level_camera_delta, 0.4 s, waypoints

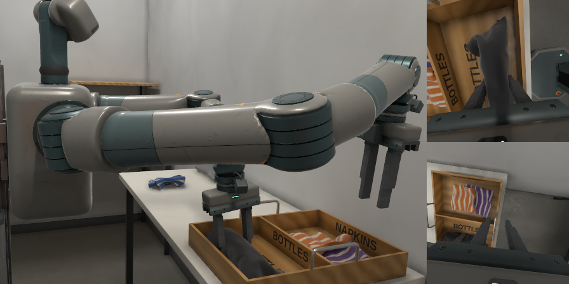R 347 237 831, -4 100 8, 40 9 -91, 42. L 68 417 927, 12 99 5, -91 13 -40, 57. Base. Camera 445, 1 16 99, 100 -4 0

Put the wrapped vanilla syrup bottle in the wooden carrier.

R500500501501500500500 L502500502499500500516 B500500500
